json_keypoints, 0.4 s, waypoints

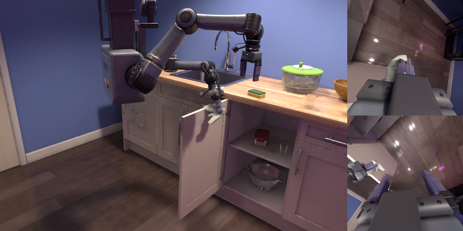R 541 -374 1122, 0 0 -100, 0 -100 0, 94. L 527 -167 872, -2 -65 -76, -80 -44 40, 3. Base. Camera -308 -1464 1433, 36 86 -37, 93 -38 2
{"right": {"points": [540.7, -374.2, 1241.8, 540.6, -317.2, 1121.8, 540.6, -431.2, 1121.8]}, "left": {"points": [529.6, -89.7, 963.6, 517.5, -172.3, 876.6, 535.9, -162.1, 867.4]}, "base": [0.0, 0.0, 0.000]}

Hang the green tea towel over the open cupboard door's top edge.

{"left": {"points": [529.7, -89.6, 963.7, 500.6, -181.5, 885.1, 553.0, -152.7, 859.1]}, "base": [0.0, -0.1, 0.000]}
